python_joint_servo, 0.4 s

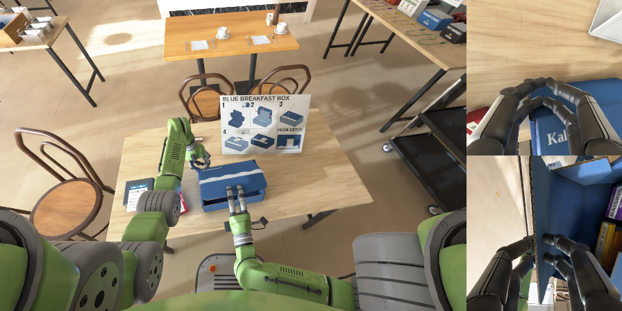R joints -77 -36 10 106 60 81 79, 361 -3 206, 98 18 5, 5 1 -100, 0, tips 19 -9 147, 18 4 145, -18 4 145, -18 -9 146. L joints 0 10 36 46 152 121 -120, 540 140 62, -9 -24 -97, 19 -96 22, 0, tips 19 8 146, 18 -5 146, -18 -8 146, -18 5 146. Torso joints 777. Base. Head 0 57. Camera 101 -1 831, 55 0 -84, 0 -100 0
right.servo_j([-1.351, -0.631, 0.179, 1.853, 1.042, 1.409, 1.371])
right.gripper.move(0.000)
right.move_thumb(0.019, -0.009, 0.147)
right.move_index(0.018, 0.004, 0.145)
right.move_middle(-0.018, 0.004, 0.145)
right.move_ring(-0.018, -0.009, 0.146)
left.servo_j([0.007, 0.179, 0.628, 0.808, 2.662, 2.112, -2.094])
left.gripper.move(0.000)
left.move_thumb(0.019, 0.008, 0.146)
left.move_index(0.018, -0.005, 0.146)
left.move_middle(-0.018, -0.008, 0.146)
left.move_ring(-0.018, 0.005, 0.146)
torso.move(0.777)
base.move(0.000, 0.000, 0.000)
head.move(0.001, 0.994)

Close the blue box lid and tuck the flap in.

right.servo_j([-1.176, -0.373, 0.023, 1.462, 0.573, 1.487, 1.784])
right.move_thumb(0.019, 0.015, 0.134)
right.move_index(0.018, -0.022, 0.127)
right.move_middle(-0.018, -0.026, 0.126)
right.move_ring(-0.018, 0.023, 0.127)
left.servo_j([0.006, 0.174, 0.630, 0.810, 2.662, 2.120, -2.094])
left.move_thumb(0.019, 0.006, 0.144)
left.move_index(0.018, 0.000, 0.145)
left.move_middle(-0.018, -0.003, 0.144)
left.move_ring(-0.018, 0.002, 0.144)
head.move(-0.001, 0.992)
